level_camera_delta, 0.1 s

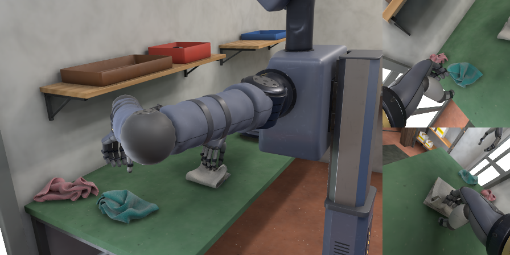R 69 616 1331, -8 99 -12, -52 -15 -84, 43, tips 15 18 124, 21 76 125, 4 76 125, -13 76 122, -27 78 110. L -216 434 976, 0 100 0, 51 0 -86, 41, tips 15 -19 124, 21 -75 125, 4 -75 125, -13 -75 122, -28 -78 109. Base. Camera 647, -2 32 95, 100 5 0

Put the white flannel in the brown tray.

R501500500500500499501t500499500i500500500r500501500l500501500 L500500500t500500500i500500500m500500500r500500500l500500500 B500500500
